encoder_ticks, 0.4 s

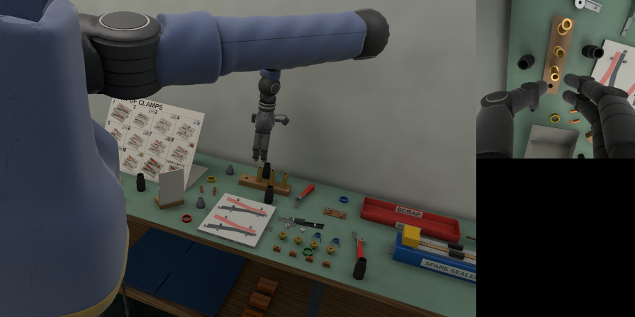R joints 101 75 -123 99 -70 2 -46, 601 -648 142, -6 3 -100, -93 35 7, 24, tips 0 -24 177, 15 22 178, -15 23 178. Torso joints 852. Base. Camera -673 -316 863, 85 -16 -49, -16 -99 6
3198,2905,645,3179,1255,2068,1524,24,0,-24,177,15,22,178,-15,23,178,852,0,0,2048

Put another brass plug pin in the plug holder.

3186,2897,627,3172,1288,2058,1523,24,0,-24,177,15,22,178,-15,23,178,850,0,0,2048
